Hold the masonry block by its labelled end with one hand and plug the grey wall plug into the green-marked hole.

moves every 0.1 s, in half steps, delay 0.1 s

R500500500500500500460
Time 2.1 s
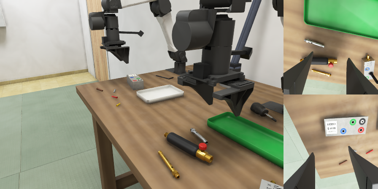C521 R477548494502600500547499412075 L548550365501600502548501412075

R493506492501492502460
R481514479499480503470
R466526458500456504500
R450542432500430504500
R443558408500406504500
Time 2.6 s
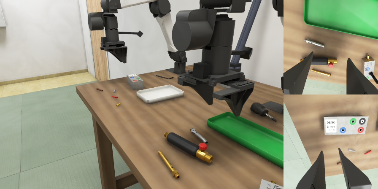C521 R476549492502600500554499416034 L548550365501600502548501412075

R444570394500390504500
R447574387500382504500
R451574385500380504500
R459568399500392504500
R468556422502410503500
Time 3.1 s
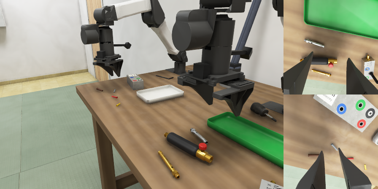C521 R468559474501600500590499456034 L548550365501600502548501412075

R478542450504436502500
R483526475504458502500
hold
R488508500
hold
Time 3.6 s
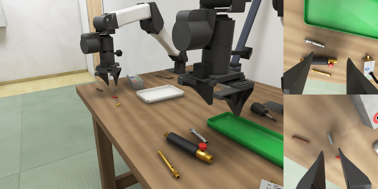C521 R466566463500600499600500493034 L548550365501600502548501412075

hold
R493506500501496502490
R494502501499498503500
R497498502499498505500
R498508504499496505500
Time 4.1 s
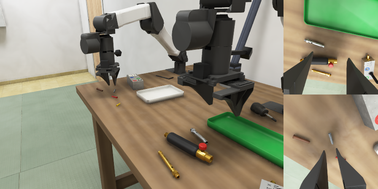C521 R465566463500600499600500495024 L548550365501600502548501412075

R500516507500494504500
R497516506499492505500
R492512502495492508500
R490512499495492508500
R489516497
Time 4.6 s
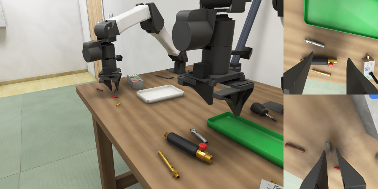C521 R467573465502600502600498498024 L548550365501600502548501412075

R489518497497496506500
R492520498499496505500
R492522498
hold
hold
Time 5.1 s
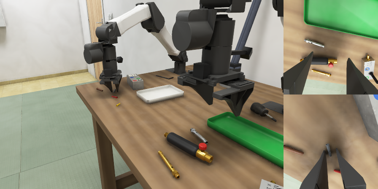C521 R467575465501600501600499499024 L548550365501600502548501412075

R495518496503498501500
R499514491503500498500
R499514491503502498500
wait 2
R499514494502500499476
hold
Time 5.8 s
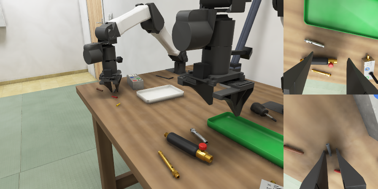C521 R467575465502600502600498498024 L548550365501600502548501412075

R500514496
hold
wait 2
R501484495499500503500 L490498511500512507460
R502456492495500503500 L478496525498528515460
R507436491494504501500 L459496548495552526460
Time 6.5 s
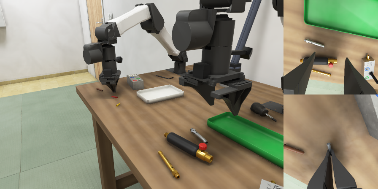C521 R467574465502600502600498498005 L547550365500600502547501412054

R514420489489512497500 L441496572490574538479
R534414482482528490500 L424490591487592549500
R558414480478546478500 L416488598486602555500
R587418474474564464500 L412486599484606559500
R608422466474578453500 L413486600484608559500
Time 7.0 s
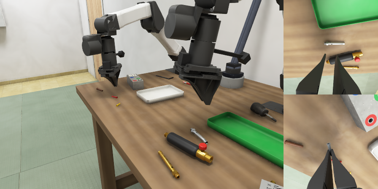C521 R470566463506600497599494488005 L539551380483598501504502400022

R617416459474586444500 L414484606483608561500
R618410451473592439500 L419480615481608562500
R613414447476592433500 L426474623480608565500
R608424448481590428500 L435468629480606568500
R606444451489588423500 L444460633479606571500
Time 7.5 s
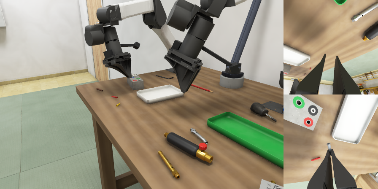C521 R488555456528593476578463450005 L529551401458590512446486417022

R603464458498584415500 L453454637480602572500
R599472463505580414500 L463446642479600575500
R588472464508578412500 L473442646480598577500
R578466468512574414500 L484440646480594577500
R566460470511570417500 L492442640483588573500
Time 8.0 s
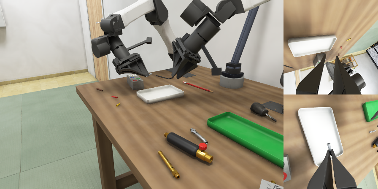C521 R506554453555574461523442422005 L526547427442574534420454462022

R548456471508558430500 L485464620486570562500
R532458476505548446500 L474486597487552549500
R516462479500534465500 L461490572494530536500
L453488551499516526500
L460490531
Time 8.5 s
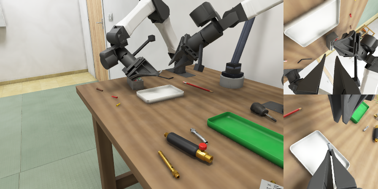C521 R516552451566556450480450416005 L525543446438559551428431494022

hold
R496478493 L479482512502502511500
hold
hold
hold
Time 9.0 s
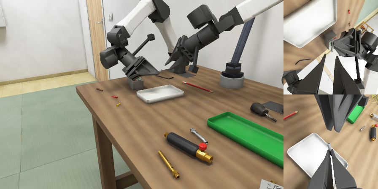C521 R515551450566554448476450417005 L522544448437557552430428494022

L486488511502502503500
L482492513504502502500
L477498516505504501500
L470504520509504499500
L469506526
L466506529510504501500
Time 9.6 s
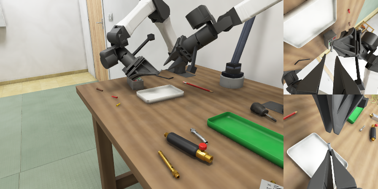C521 R515551450566554448475450417005 L521544448437557553430429494022

L466500529
L468498528
L472496523506500506500
L474494520
hold
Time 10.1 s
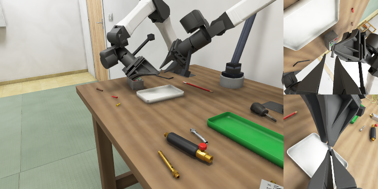C521 R515551450566554448475450417005 L517548452439557555429430494022

hold
hold
hold
hold
hold
L488490512502500503478
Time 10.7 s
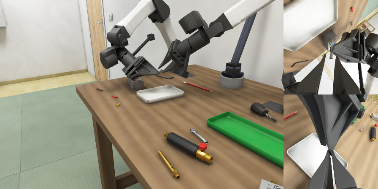C521 R515551450566554448475450417005 L516548452438556555430429493022

hold
hold
hold
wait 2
R499482498493502500540
R499482498493502500540
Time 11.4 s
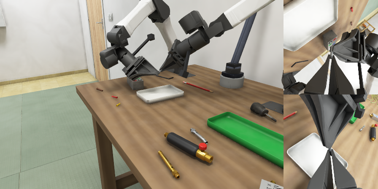C521 R515551450566554448475450417005 L516548452438556555430429493006

R499482498493502500540
R499482498493502500534 L490492511
hold
hold
hold
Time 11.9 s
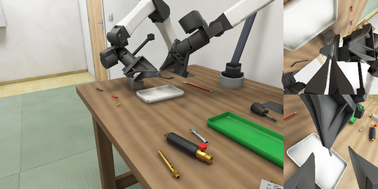C521 R515551449566554447475450417075 L516547453438556555430429493006

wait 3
R491486505498502501500
R477490516503502501500
R458484539509508499500
R438470564518522499500
R421474591530538496500 L485494514505496497500
R412488610541556494500 L474498520508486486500
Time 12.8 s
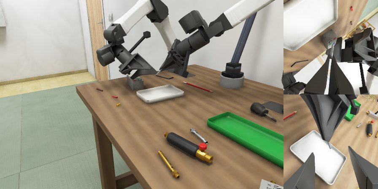C521 R509549454563554445469452418075 L516547453438556555430429493006

R412498619548572495500 L450496537518472471500
R423512625554582489500 L425496558528452453500
R426526623556588485500 L411500578538434438500
R427538620555590484500 L415512592545420427500
R432544617553590483500 L434532597550410419500
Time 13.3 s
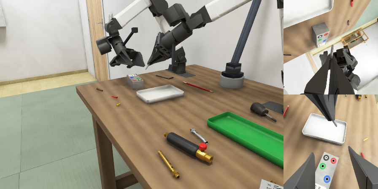C521 R494549476541566437432476431075 L502542463437557552424442471006

R442546606548584483500 L457554595551404414500
R457542588540572488500 L481576581547404414500
R469536562530552492500 L500588563539412421500
R478528538521534497500 L518594538527428435500
L525594515514448450500
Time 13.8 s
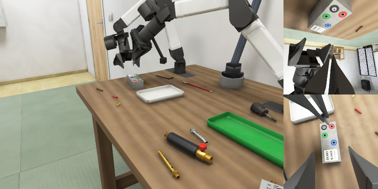C521 R487556493521577440407498464075 L488544482437565543435487426006

R489510509508510502500 L526580501
hold
L508534498
hold
hold
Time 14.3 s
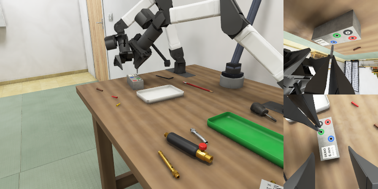C521 R485558494519579441405500469075 L491552483442573537447500415006

R507518500504500500500 L501504497503498501500
R513538495507498496500 L500488496504502507500
R519558493509496495500 L502486492506502510500
R522570494509494495500 L504478491507504512500
R519578496 L499462494510504517500
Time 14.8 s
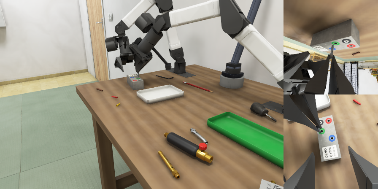C521 R487561494520579442405501468075 L492557482444574536447501415006

R512576500 L494456497511504519500
R505564501505498501500
R498548501
L488466500
hold
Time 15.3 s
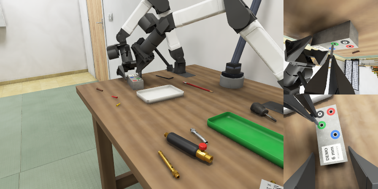C521 R489571493522580444406503467075 L493556481441571538447501416006

hold
hold
hold
hold
R507516500504500495460
R507516500504500495460
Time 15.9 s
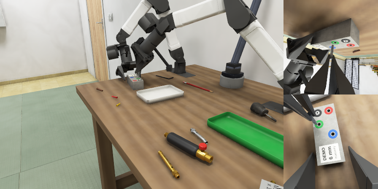C521 R488571493520580444406501467075 L492556482440570539446501416006

R507516500504500495460
R507516500504500495460
R508516502504500495490
R508516502504500495490
R508516502504500495490
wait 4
L491496496500498504500
L488516495497494502500
L486522496
hold
L489522497497496502500
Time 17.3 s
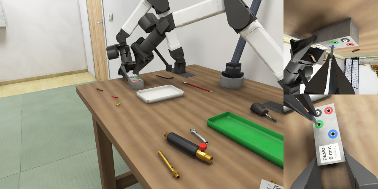C521 R488571493520580444406501467050 L492556481439570538447500415006

hold
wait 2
L497530499498498497500
L501536502497500495500
L503542501496500493500
L503546501
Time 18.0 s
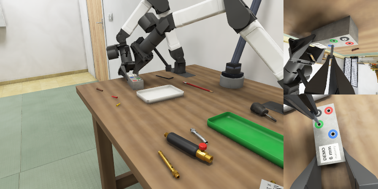C521 R488571493520580444406501467050 L491555481438569537448499415006

L502548499495500491500
L502546499
hold
L502538499
hold
hold
L513548490493500488500
L521558485488498484500
L527562482487498482500
L530564480486498480500
L531566477485498479500
L533566473
L535568472484498477500
L537568471
hold
L538568473
hold
hold
L531564477485498479500
L526560478487498482500
L528562477486498480500
L531564474
L533566473485498479500
L537568471484498477500
L538568470
L540570469483498475500
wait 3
L525518483491498489500
L513474495500500500500
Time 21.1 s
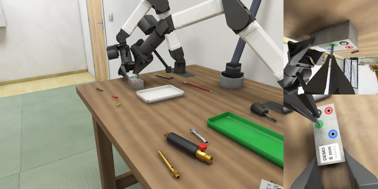C521 R488571493520580444406501467050 L492558481439570537448499415006

L511464498501500502500
hold
L508466498502500503500
hold
hold
hold
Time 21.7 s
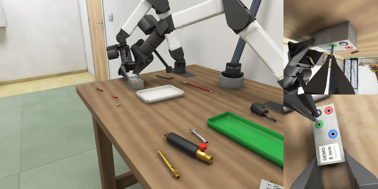C521 R488571493520580444406501467050 L492557481439571537447499415006

L506502499499500498500
L504530500497500495500
L504538500
L503540498496500493500
L503542498
L503544498
L503544498496500493500
hold
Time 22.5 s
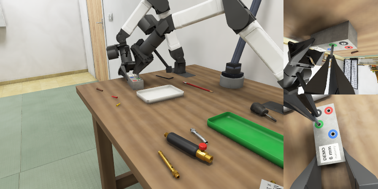C521 R488571493520580444406501467050 L492558481440571537447499415006

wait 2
L504538500
L513556495493500488500
L560636467478500462500
L618726432458500429500
L688796389439500397500
L757846346422498367500
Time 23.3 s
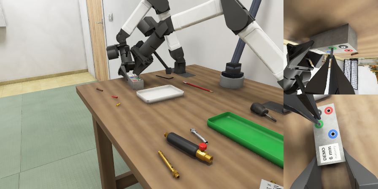C521 R488571493520580444406501467050 L492561481440572536447499415006

L814872312410498344500
L858886288401498329500
L864878287400498327500
R500500500500500500500 L500498500500500500500
hold
hold
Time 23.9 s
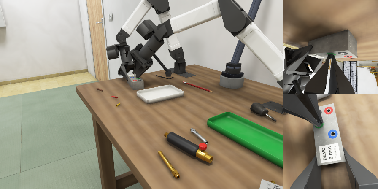C521 R488571493520580444406501467050 L494568480444576533447499415006

hold
hold
L512530493492502491510
L512532493492502491509
hold
hold
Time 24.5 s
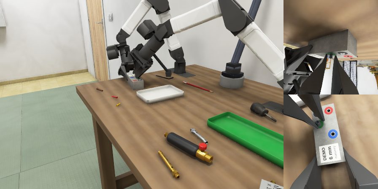C521 R488571493520580443406501467050 L492563481440572535448499415015

hold
hold
L512524493493502492500
L509498495496500498500
L504468495501500502500
L504460495502500503500
L504460495
L505460497
hold
hold
L502460499
L502456499503500505500
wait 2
